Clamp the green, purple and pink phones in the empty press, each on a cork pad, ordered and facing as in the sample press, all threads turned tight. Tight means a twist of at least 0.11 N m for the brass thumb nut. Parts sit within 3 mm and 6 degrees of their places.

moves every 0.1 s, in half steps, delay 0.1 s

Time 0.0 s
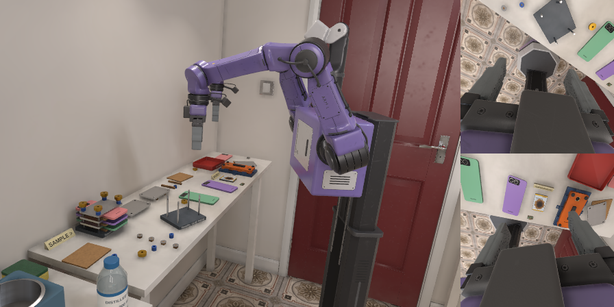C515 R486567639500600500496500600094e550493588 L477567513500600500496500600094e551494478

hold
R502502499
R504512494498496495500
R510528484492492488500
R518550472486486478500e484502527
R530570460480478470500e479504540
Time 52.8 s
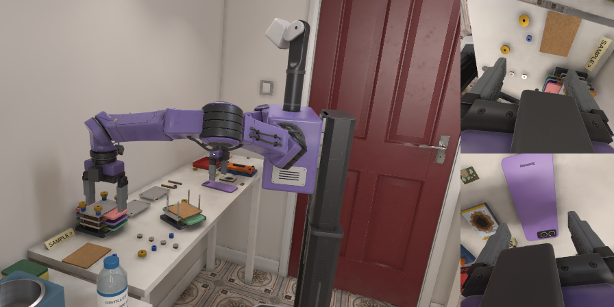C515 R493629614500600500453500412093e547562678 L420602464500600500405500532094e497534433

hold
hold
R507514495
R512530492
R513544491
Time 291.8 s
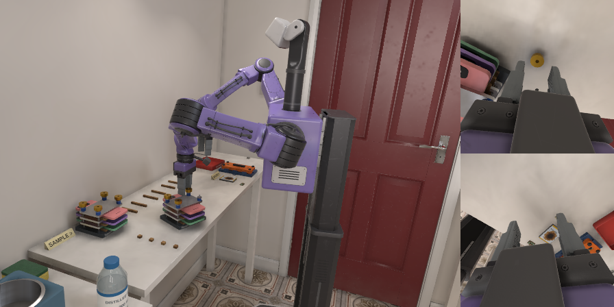C515 R477602615500600500450500586060e539507655 L462630562500600499537501593040e473539487

hold
hold
hold
L500514500503498501500
L500528500
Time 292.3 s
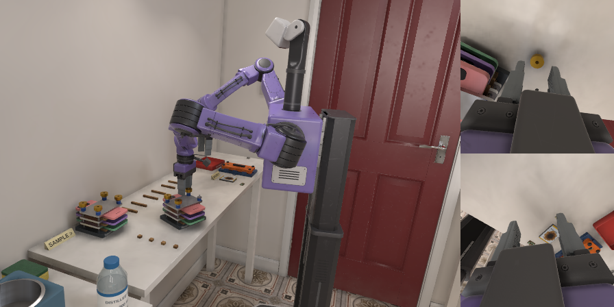C515 R477602615500600500450500586060e539507655 L462631562500600500537500593040e473540487

L500538500
L500540500
L500534500
L500526500
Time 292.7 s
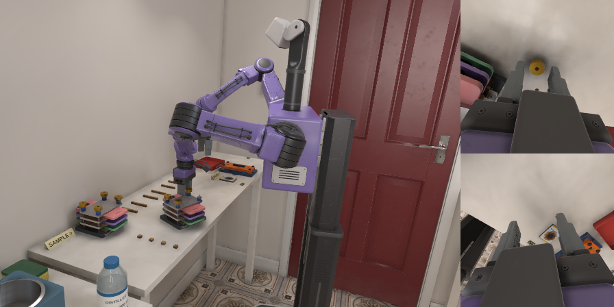C515 R477602615500600500450500586060e539507655 L462637562500600501536499593040e472542488

L500516500
hold
hold
hold
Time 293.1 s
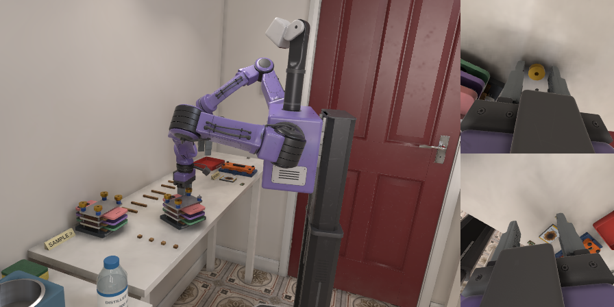C515 R477602615500600500450500586060e539507655 L462639562500600501536499593040e472544489

L500498500500500500480
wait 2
L500500500
L500496500e499504496
L500480500500500500495e501494494
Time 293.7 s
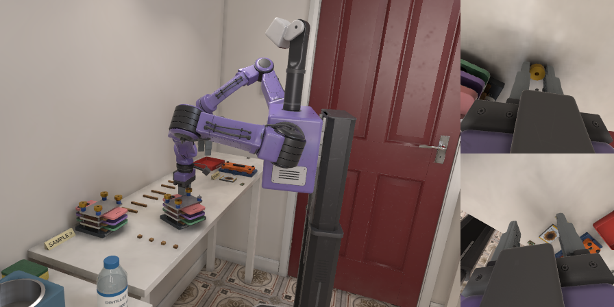C515 R477602615500600500450500586060e539507655 L462639562500600501536499593024e472544489

L502454499500498500500e504478488
L501418497500484500500e510450483
L503390493500468500500e518428480
L509382482500448500500e527414472
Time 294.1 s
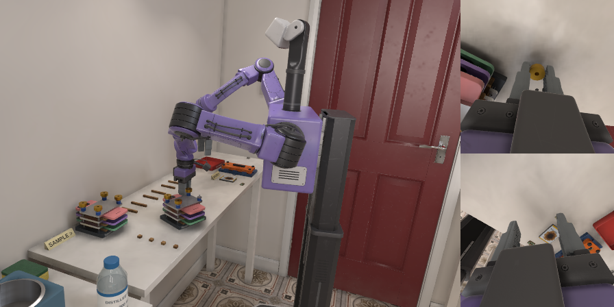C515 R477602615500600500450500586060e539507655 L462633562500600501533499594024e472541487

L517390464499432498500e534410465
L527410440499420498500e540414446
L538430418499416498500e546420430
L549454394499414498500e554428412
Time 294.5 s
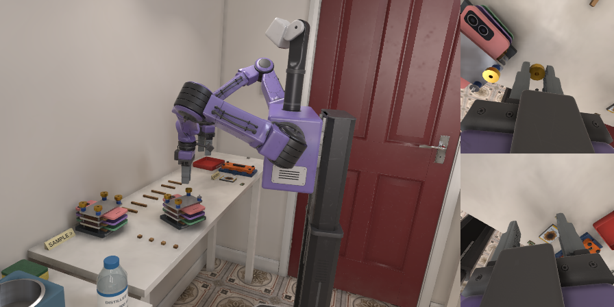C515 R477602615500600500450500586060e539507655 L464614557499600501499499600024e478526481

L556472380499416498500e560438403
L555486382499430498500e560454403
L550496396499446498500e553470415
L536510425499468498500
